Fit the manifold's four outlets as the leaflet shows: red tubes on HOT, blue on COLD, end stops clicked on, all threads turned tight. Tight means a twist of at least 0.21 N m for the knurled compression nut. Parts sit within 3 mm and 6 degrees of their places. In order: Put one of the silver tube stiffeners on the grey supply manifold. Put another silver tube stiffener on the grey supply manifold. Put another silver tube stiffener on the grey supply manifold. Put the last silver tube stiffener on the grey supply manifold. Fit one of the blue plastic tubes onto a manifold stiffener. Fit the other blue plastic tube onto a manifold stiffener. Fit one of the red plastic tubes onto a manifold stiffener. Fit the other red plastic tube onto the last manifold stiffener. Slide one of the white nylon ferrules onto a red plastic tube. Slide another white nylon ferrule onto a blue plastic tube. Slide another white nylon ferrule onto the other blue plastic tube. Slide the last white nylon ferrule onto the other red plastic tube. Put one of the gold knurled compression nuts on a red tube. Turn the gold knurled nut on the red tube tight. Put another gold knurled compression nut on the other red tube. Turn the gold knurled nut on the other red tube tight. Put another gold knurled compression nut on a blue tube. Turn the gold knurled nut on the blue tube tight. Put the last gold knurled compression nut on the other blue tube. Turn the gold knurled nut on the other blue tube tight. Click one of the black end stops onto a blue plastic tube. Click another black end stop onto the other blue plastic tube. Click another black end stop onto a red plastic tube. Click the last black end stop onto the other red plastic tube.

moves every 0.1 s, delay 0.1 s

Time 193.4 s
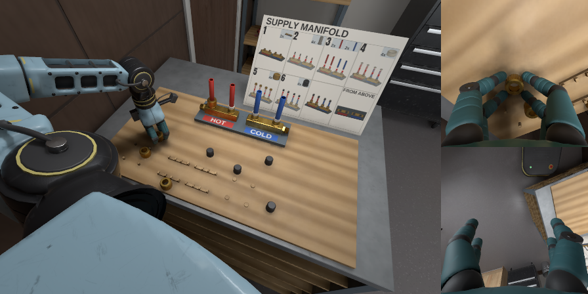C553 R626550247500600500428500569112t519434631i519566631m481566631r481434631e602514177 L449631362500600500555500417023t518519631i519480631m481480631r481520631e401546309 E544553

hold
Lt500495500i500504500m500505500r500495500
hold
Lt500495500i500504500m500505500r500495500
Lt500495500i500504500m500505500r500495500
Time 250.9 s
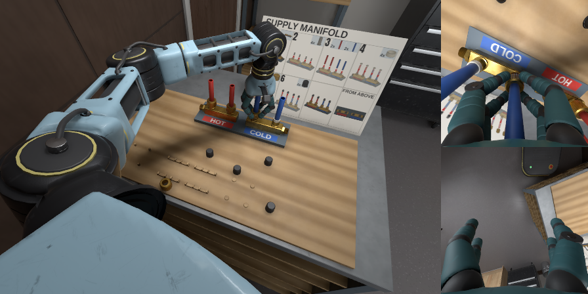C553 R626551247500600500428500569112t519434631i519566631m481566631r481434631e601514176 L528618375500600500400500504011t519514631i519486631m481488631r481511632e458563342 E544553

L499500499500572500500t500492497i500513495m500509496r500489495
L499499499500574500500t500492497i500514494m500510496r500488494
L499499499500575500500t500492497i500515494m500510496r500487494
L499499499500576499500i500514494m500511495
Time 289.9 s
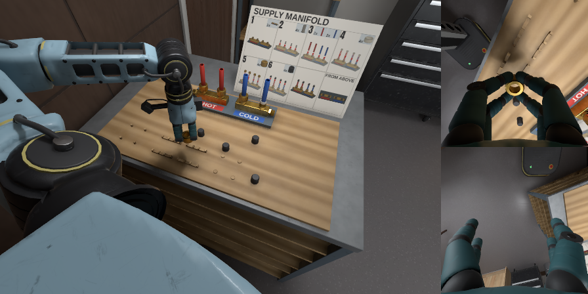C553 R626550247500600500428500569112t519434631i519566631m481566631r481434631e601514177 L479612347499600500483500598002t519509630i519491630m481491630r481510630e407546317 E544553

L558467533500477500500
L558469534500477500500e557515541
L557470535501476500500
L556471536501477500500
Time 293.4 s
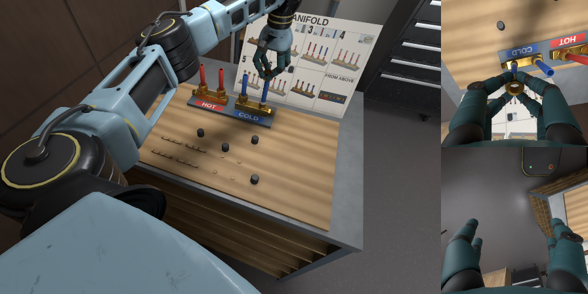C553 R626551247500600500428500569112t519434631i519566631m481566631r481434631e601514176 L535593388499600500418499558002t519509630i519491630m481491630r481510630e476551341 E544553

L499511499t498493497i502512495m501512495r502487494
L498511499i502512495m502512495r502487494
L498510499i502512495m502512494r502487494
L499509499i502512495m502512494r502487494
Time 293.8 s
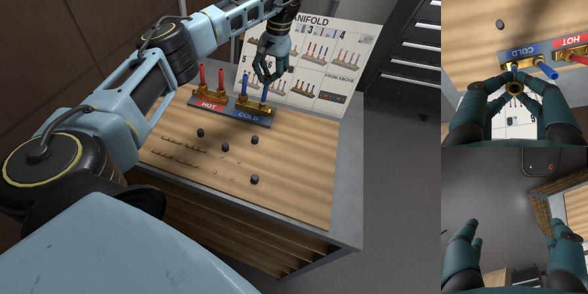C553 R626551247500600500428500569112t519434631i519566631m481566631r481434631e601514176 L535597388499600500418499558002t519509630i519491630m481490630r481510630e476553341 E544553

L499509499i502512494m502512494r502487494
L499508499i502512494m502512494r502487494
L499510499i502512494m502512494r502487494
L499515499i502512495m502512494r502487494
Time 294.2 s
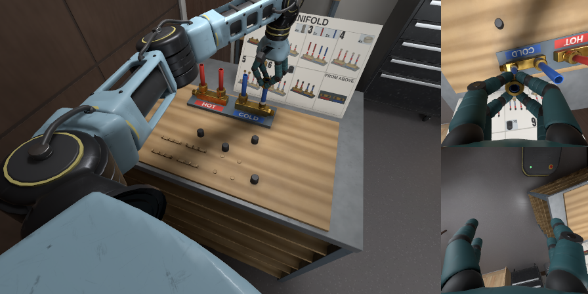C553 R626551247500600500428500569112t519434631i519566631m481566631r481434631e601514176 L535600388499600500418499558002t519509630i519491630m481490630r481510630e475554341 E544553

L499522499t499496499i502507498m502508497r502492497
L499528499i502507498m502508497r502492497
L499531499i502508497m502508497r502492497
L499531499t499495498i502509496m502509496r502491496
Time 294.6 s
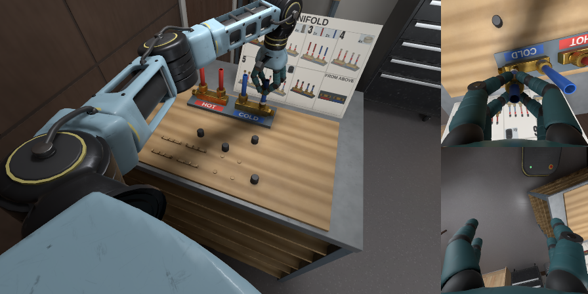C553 R626551247500600500428500569112t519434631i519566631m481566631r481434631e601514176 L535608388499600500418499558003t519510631i519490631m481490630r481510631e475558341 E544553

L498530498t499494497i502510495m502511495r502489495
L499524498t499493497i502512495m502512495r502488495
L499517498t499492497i502512494m502513494r502487494
L499509499t499493497i502512494m502513494r502487494
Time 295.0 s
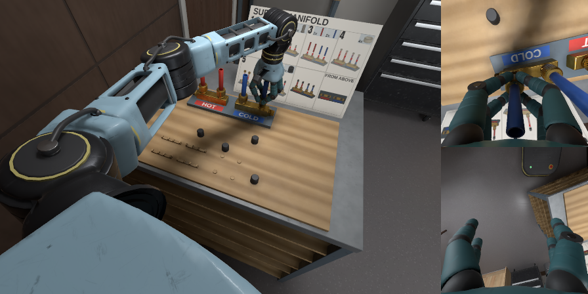C553 R626551247500600500428500569112t519434631i519566631m481566631r481434631e601514176 L535617388499600500418499558002t519509630i519491630m481490630r481510630e475561341 E544553

L499505499i502512494m502512494r502487494
Li502511495m502512494r502487494
Li502511495m502512494r502487494
Li502511495m502512494r502487494
Li502511495m502513494r502488494
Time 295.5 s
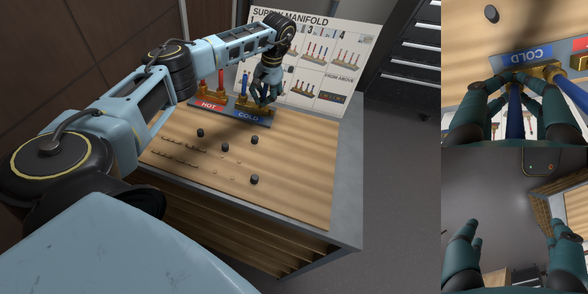C553 R626551247500600500428500569112t519434631i519566631m481566631r481434631e601514176 L535618388499600500418499558002t519509630i519491630m481490630r481510630e475562341 E544553

Li502511495m502513494r502488494
Li502511495m502512495r502488495
L498500499500504500500i502511495m502512495r502488495
L498500499500523500500i502511495m502512495r502488495
L498500499500545500500i502511495m502513495r502488495
L498500499500563499500i502512495m502513495r502487495
L498500499500572499500i502512494m502513494r502487494
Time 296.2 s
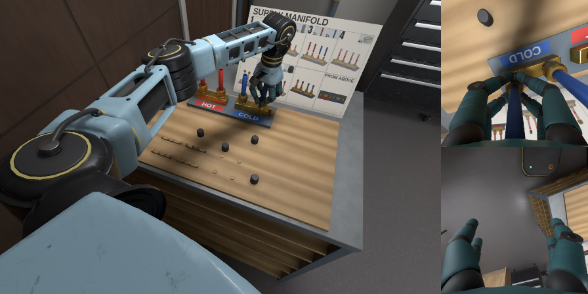C553 R626551247500600500428500569112t519434631i519566631m481566631r481434631e601514176 L535618388499600500431499572002t519509630i519491630m481490630r481510630e475561341 E544553

L498500499500575500500i502512495m502512494r502487494
L498500499500575500500i502512495m502512494r502487494
L498500499500575500500i502511495m502512494r502487494
L498500499500575500500i502511495m502512494r502487494
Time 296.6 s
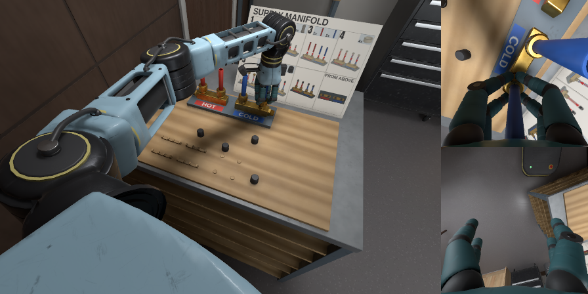C553 R626551247500600500428500569112t519434631i519566631m481566631r481434631e601514176 L535618388500600500503500600002t519509630i519491630m481491630r481510630e475561341 E544553

L498500499500576500500i502511495m502512495r502487494
L498500499500576500500i502511495m502512495r502487494
L498500499500576500500i502511495m502512495r502487494
L498500499500576500500i502511495m502512495r502487494
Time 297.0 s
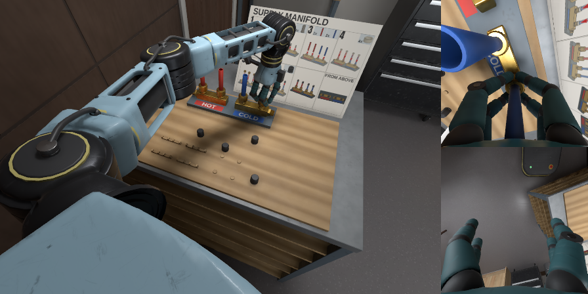C553 R626551247500600500428500569112t519434631i519566631m481566631r481434631e601514176 L535618388500600500582500558002t519509630i519491630m481491630r481510630e475560341 E544553

L498500499500576500500i502511495m502512495r502487494
L498500499500576500500i502511495m502512495r502487494
L498500499499576500500i502511495m502511494r502487494
L498500499499575500500i502511495m502511494r502487494
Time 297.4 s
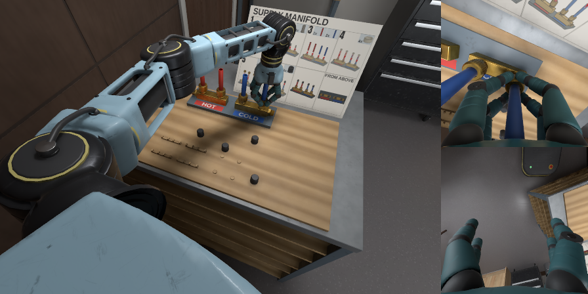C553 R626551246500600500428500569112t519434631i519566631m481566631r481434631e601514176 L535618388499600500598501479002t519509630i519491630m481491630r481510630e475560341 E544553

L498500499499575499500i502511495m502511495r502487494
L498500499500576499500i502511495m502511495r502487494
L498500499500576499500i502511495m502512495r502487494
L498500499500576500500i502511495m502512495r502487494
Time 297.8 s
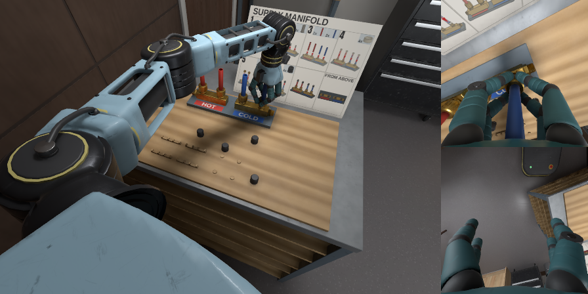C553 R626551246500600500428500569112t519434631i519566631m481566631r481434631e601514176 L535618388500600500551500414002t519509630i519491630m481491630r481510630e475559341 E544553

L498499499500576500500i502511495m502512495r502487494
L498499499500574500500i502511495m502512495r502487494
L498499499500568500500i502512494m502512494r502487494
L498499499500559500500i502512494m502512494r502487494
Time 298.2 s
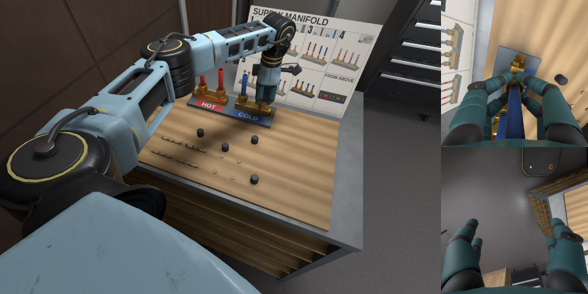C553 R626551246500600500428500569112t519434631i519566631m481566631r481434631e601514176 L535618388499600500472500404002t519509630i519491630m481490630r481510630e475559341 E544553

L498499499500540500500i502512495m502512494r502487494
L498499499500522500500i502512495m502512494r502487494
Li502512495m502512494r502487494
Li502512494m502512494r502487494
